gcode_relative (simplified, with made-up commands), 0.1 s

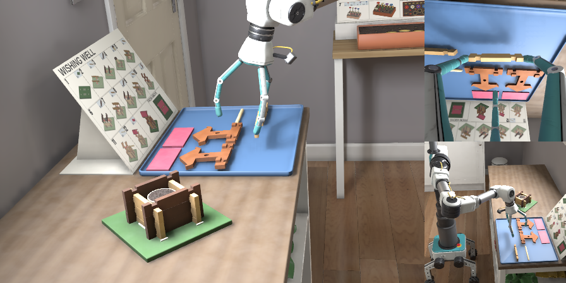R 531 -403 875, 26 1 -97, 45 88 13, 129, tips 0 -75 199, 65 40 199, -53 31 201. Base. Camera 315 948 1383, 20 -90 -38, -98 -18 -10

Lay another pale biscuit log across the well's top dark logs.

G91 G1 X8.5 Y21.0 Z3.3 A0.0 B0.0 C2.0 S113.3
